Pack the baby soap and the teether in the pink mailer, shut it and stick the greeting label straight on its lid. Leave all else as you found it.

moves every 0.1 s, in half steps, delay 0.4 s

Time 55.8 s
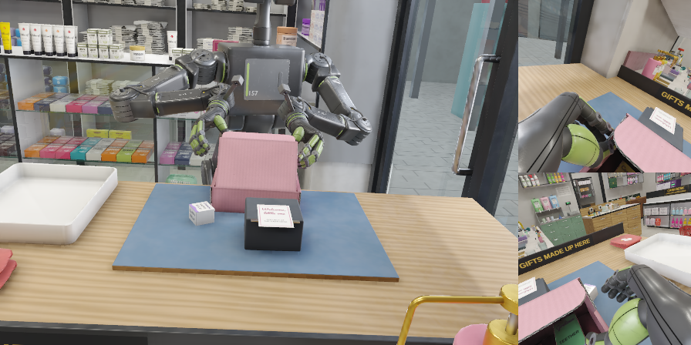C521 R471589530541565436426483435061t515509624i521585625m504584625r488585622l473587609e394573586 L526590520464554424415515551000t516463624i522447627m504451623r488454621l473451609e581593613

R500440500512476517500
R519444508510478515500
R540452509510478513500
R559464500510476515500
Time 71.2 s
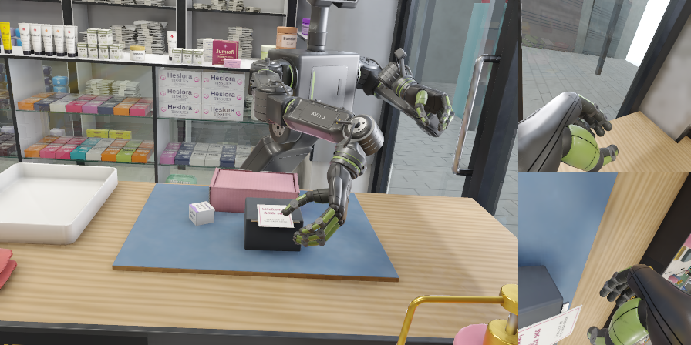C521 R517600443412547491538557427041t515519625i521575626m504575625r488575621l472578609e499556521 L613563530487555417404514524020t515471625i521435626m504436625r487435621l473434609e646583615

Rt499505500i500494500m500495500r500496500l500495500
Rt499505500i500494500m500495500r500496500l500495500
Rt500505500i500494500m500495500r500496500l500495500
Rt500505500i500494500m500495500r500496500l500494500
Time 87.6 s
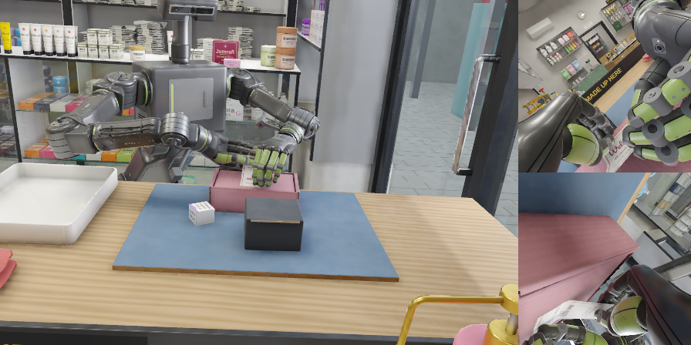C521 R496598522598517495496552585000t516541624i521551625m504556624r488549621l472551610e379586521 L502601502477586455539551577000t517456622i521443625m504442625r487442621l473440609e538593613

Rt500499500i500501500m500501500r500501500l500501500 Lt497517504
Rt500497500i500503500m500503499r500504500l500504500 Lt497518504
Rt500495500i500505500m500505499r500506500l500505500 Lt497520505
Rt500491500i500514501m500509501r500513501l500511500 Lt497521505
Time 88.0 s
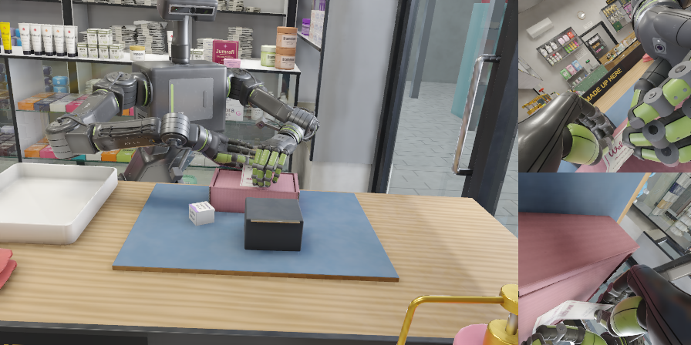C521 R496598522598517495495552585000t515541624i521551625m504556624r488549621l472551610e379586521 L502601502477586455539551577000t516456622i521443626m504442625r487442621l473440609e537593613

Ri500514500m500505501r500511500 Lt497522505
Ri499513499m500502501 Lt497523504
Ri499510499l500505500 Lt496523504
Ri499507500 Lt496523503
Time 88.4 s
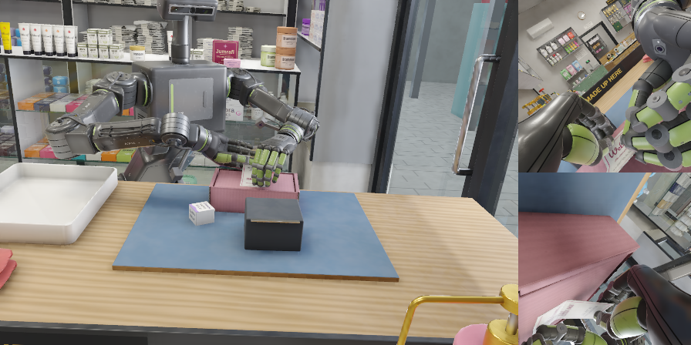C521 R496598522598517495496552585005t515537624i521554625m504560624r488554621l472555610e379586521 L502601502477586454539551577000t516457623i521443626m504442625r487442621l473440609e537593613

Ri499504501 Lt496523503
Ri500496501 Lt497523503
R502500502i501494501 Lt497523503
R501500506 Lt497524503
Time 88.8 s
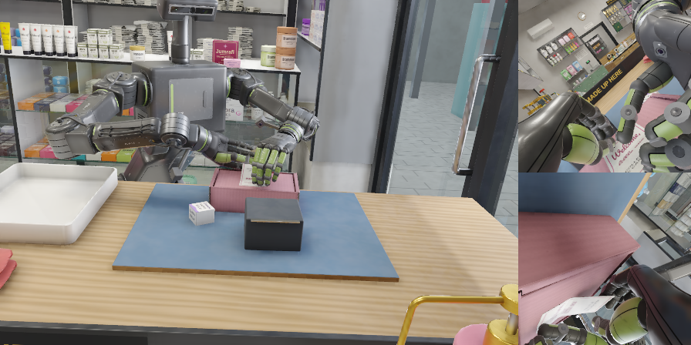C521 R496597523599517495495552585020t515531624i521567624m504563625r488563621l472565610e379586521 L502600502477586454539551577003t515461624i521443626m504442625r487442621l473440609e537593613

R501498510i500497500
R502498512
R502496516 Lt497525502
R500498518
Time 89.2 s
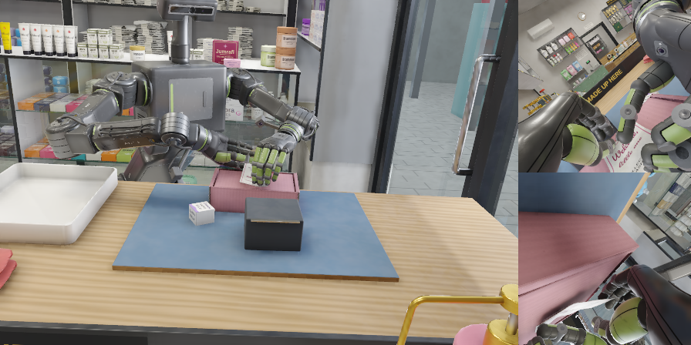C521 R496597523598517495495552585019t515530624i521565625m504563625r488564621l472566610e379586521 L502600502477586454539551577003t515461624i521443626m504442625r487442621l473440609e537593613

R500496518
R501496520 Lt497525503
R503496522
R502496530e496490499 Lt497524504
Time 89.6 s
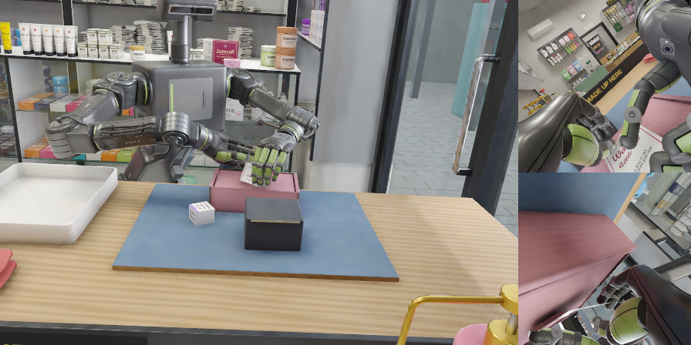C521 R496597525598517495495552585018t515530624i521563625m504563625r488564621l472566610e379586521 L502600502477586454539551577004t515462624i521443626m504442625r487442621l473440609e537593613

R503496538
R503494550
R504494558
R503496540
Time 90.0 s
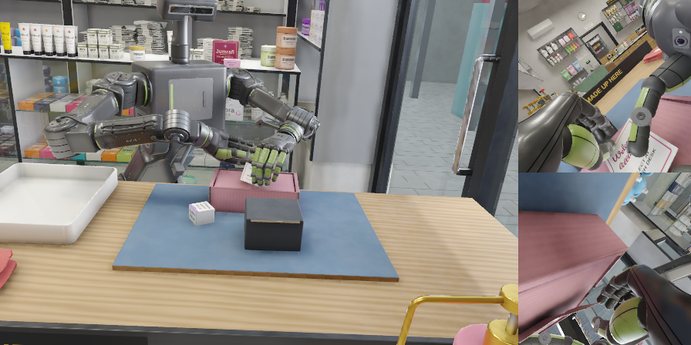C521 R496597530598517495496552585018t515530624i521563625m504563625r488564621l472566610e378585521 L502600502477586454539551577005t515463623i521443626m504442625r487442621l473440609e537593613

Lt497524503
hold
hold
Lt498523504
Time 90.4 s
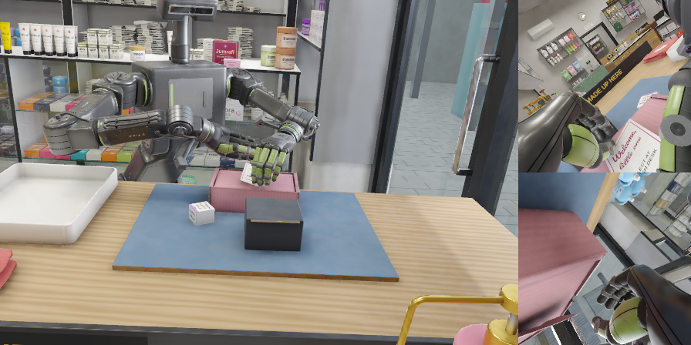C521 R496596539598517495496552585018t515530624i521563625m504563625r488564621l472566610e378584520 L502600502477586454539551577005t515463624i521443626m504442625r487442621l473440609e537593613

hold
hold
hold
hold
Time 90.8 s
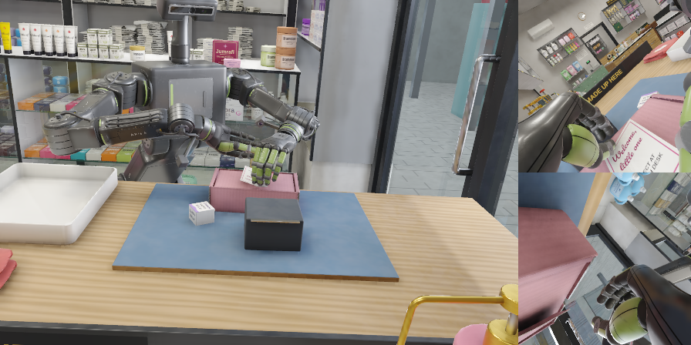C521 R496596540598517495495552585018t515530624i521563625m504563625r488564621l472566610e378584520 L502600502477586454539551577005t515463624i521443626m504442625r487442621l473440609e537593613

R475494509498498500500t500487500i500513500m500513500r500511500l501511500 L503508504t498524502
R448488519t500479500i500521500m500519500r500518501l500518500 L500494512
R431478525498498500500m500518500 L491490538
R432470531496498503500m500510500r500512500l500508499e439478514 L484498559t498516501
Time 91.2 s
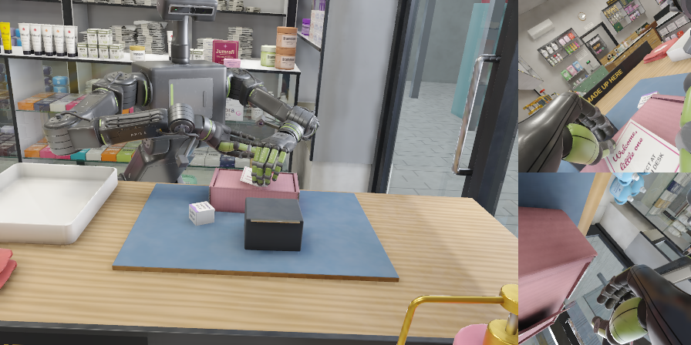C521 R496596540598517495495552585018t515530624i521563625m504563625r488564621l472566610e378584520 L502600502477586454539552577004t515462625i521443626m504442625r487442621l473440609e537593613

R452464531l500505499e459472510 L485514552t500509501
R477460523e480476503 L492528531t501504500
R491462509502500498500 L498532512t503502501
R492466499504502497500 L499532504t505504501
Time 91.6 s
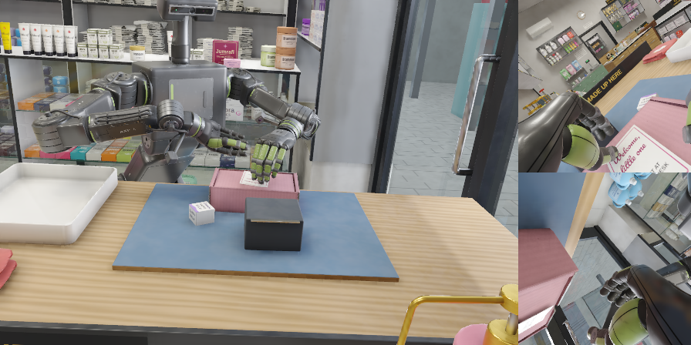C521 R485593544598517496494553585056t515511624i521583625m504582625r488580622l472583610e366581523 L500598506477586455539550577018t513476626i521443626m504442625r487442621l473440609e541592617

R494480497 Lt506505502
R498492498502502500500 Lt506506502
Lt507507502
R500500498 L494520499t507507502
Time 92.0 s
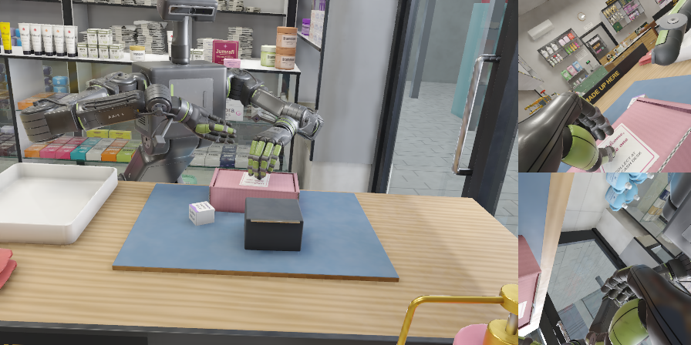C521 R480585548599517496494553584060t515509624i521584625m504584625r488585622l472587609e363577523 L500599512478586454539551577010t510468625i521443626m504442625r487442621l473440609e542594621

L492506501t507508502
L493490507
L494486531
L501490554
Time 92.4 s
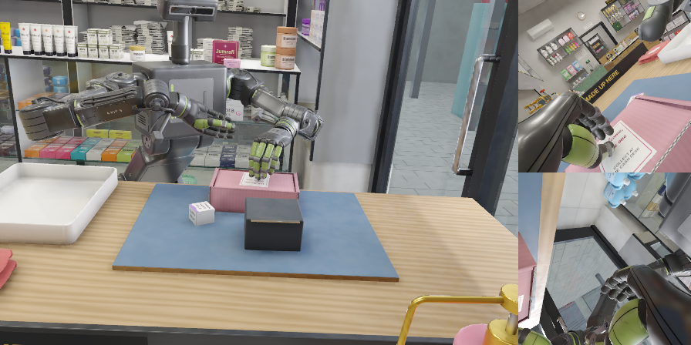C521 R479583547598517495495552585060t515509624i521584625m504584625r488585622l472587609e362577523 L500600512478586454539551577006t513464624i521443626m504442625r487442621l473440609e542594621

L503506550t498496499
L502522530t496493499
L501522510t496494499
L500518502
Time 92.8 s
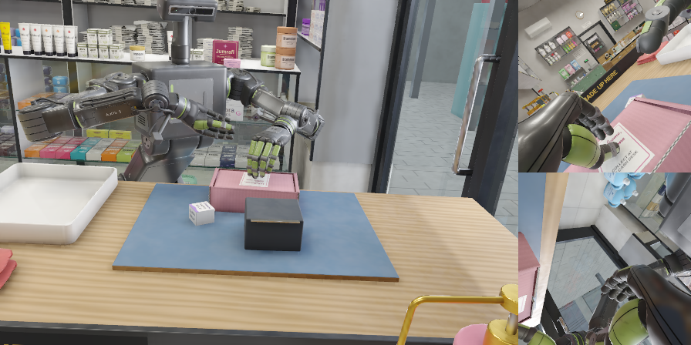C521 R479584546598517495496552585060t515509624i521584625m504584625r488585622l472587609e362577524 L499599516477587455539550577013t519471626i521443626m504442625r487442621l473440609e545594625

L500514498t497502501
Lt497505501
Lt497507502
L499506496t497509502
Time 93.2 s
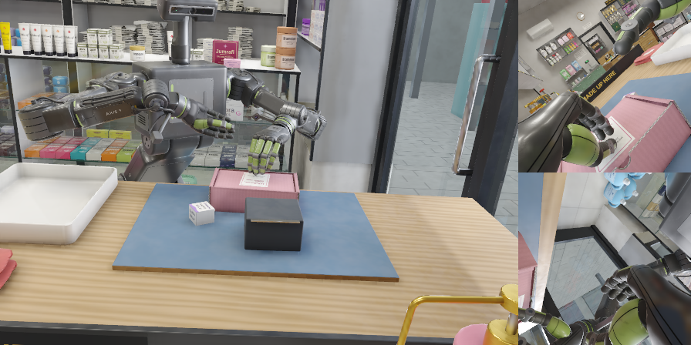C521 R479583547598517495496552585060t515509624i521584625m504584625r488585622l472587609e362577523 L499601521477586455539551577002t517460624i521443626m504442625r487442621l473440609e546596628

L499492494t497511503
L500478486t497512503
L499474462t498511502
L496478440t500503500
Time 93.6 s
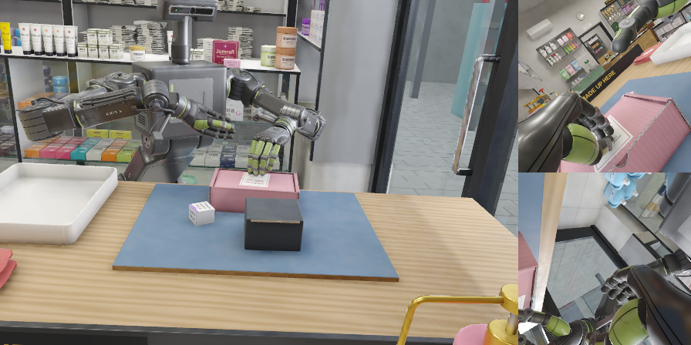C521 R479584547598517495495552585060t515509624i521584625m504584625r488585622l472587609e362577523 L499601521477586455539551577000t516457623i521443626m504442625r487442621l473440609e546597628

L495490430t502497499e468478440
L497504430t502495499
L500518452
L499526478
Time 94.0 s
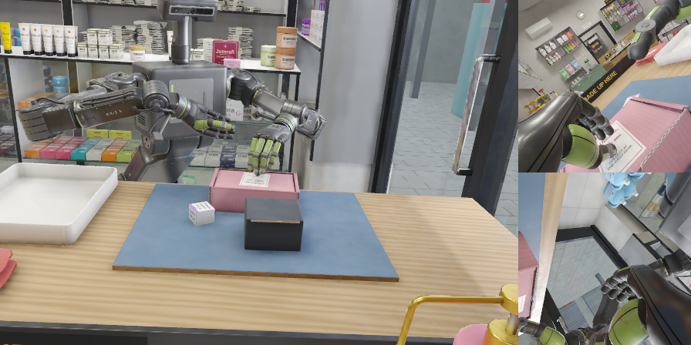C521 R479584547598517495495552585060t515509624i521584625m504584625r488585622l472587609e362577523 L499597513477587456539550577011t513469625i521443626m504442625r487442621l473440609e543593621

L501520496t500499500
L502520500
Lt499505502
Lt498508503
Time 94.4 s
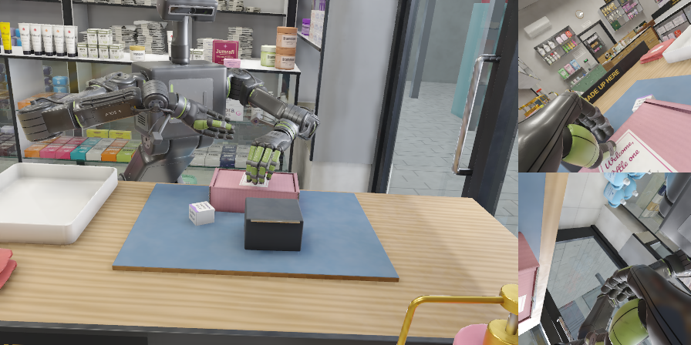C521 R479584547598517495496552585060t515509624i521584625m504584625r488585622l472587609e362577524 L498600502477587456539550577005t515463624i521443626m504442625r487442621l473440609e538592613

Lt498510503
L498512502t497512503
L498502502t497514504
L498490502t497515504
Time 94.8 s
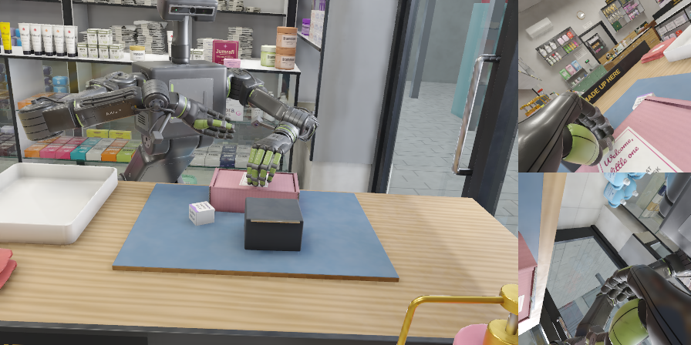C521 R479584547598517495496552585060t515509624i521584625m504584625r488585622l472587609e362577523 L499601502477586455539551577000t517457622i521443626m504442625r487442621l473440609e537593612

L500478502t497515504
L501474504t498513502
L501480506
Lt501495499
L501496504t502491498
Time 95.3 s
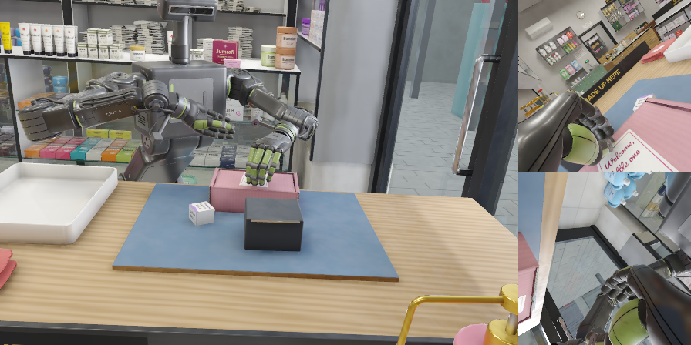C521 R479584547598517495496552585060t515509624i521584625m504584625r488585622l472587609e362577524 L498600502477586455539550577003t515461624i521443626m504442625r487442621l473440609e537592612

hold
hold
hold
R501498504
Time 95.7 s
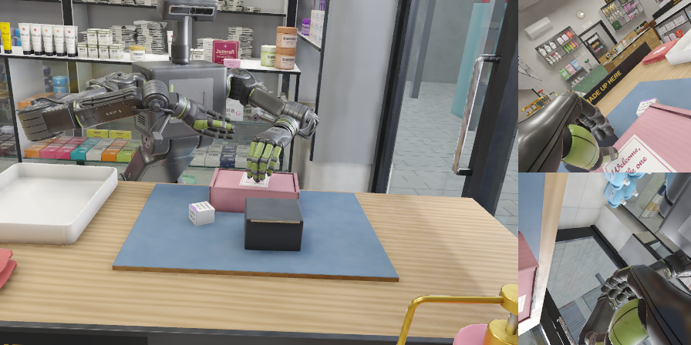C521 R479584547598517495496552585060t515509624i521584625m504584625r488585622l472587609e362577524 L499596502477587455539550577012t514470626i521443626m504442625r487442621l473440609e537590612

hold
hold
R501498504
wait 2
L509474505t500512500i500488500m500488500r500488500l499489500
L519450508t500523500i500476500m500477500r500481500l500479500
L540444515t500524500i500477500r500476500l500478500
L559454520i500484500m500484500
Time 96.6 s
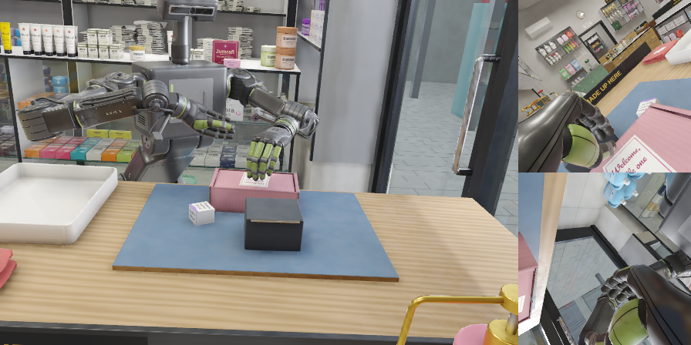C521 R479584547598517495496552585060t515509624i521584625m504584625r488585622l472587609e362577524 L499596502477587455539550577006t515464624i521443626m504442625r487442621l473440609e537590612

L576460524l501494499
L580460526l500496500
L580462528l500497500e521474519
L574464524
